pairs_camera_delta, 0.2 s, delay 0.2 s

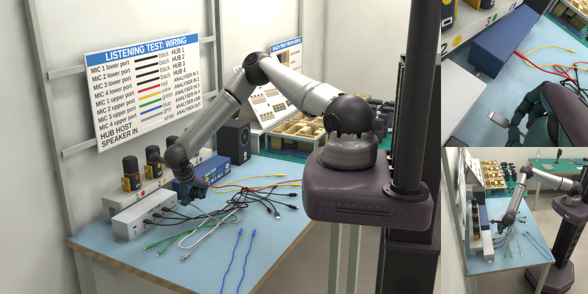R -105 190 1454, -11 93 35, 50 -25 83, 0, tips 17 37 107, 19 52 108, 7 45 63, -10 43 56, -22 42 51. Base. Camera 729, -4 -93 -35

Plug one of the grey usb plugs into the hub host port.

position x=-13 y=+7 z=+15 rotation rx=+0.1 ry=+1.9 rz=+0.7 thumb thumb_x=+3 thumb_y=+17 thumb_z=-11 index index_x=+4 index_y=-15 index_z=-11 middle middle_x=+0 middle_y=+0 middle_z=+0 ring ring_x=+0 ring_y=+0 ring_z=+0 little little_x=+1 little_y=+0 little_z=+1 | base forward=+0 left=+0 turn_left=+0.0
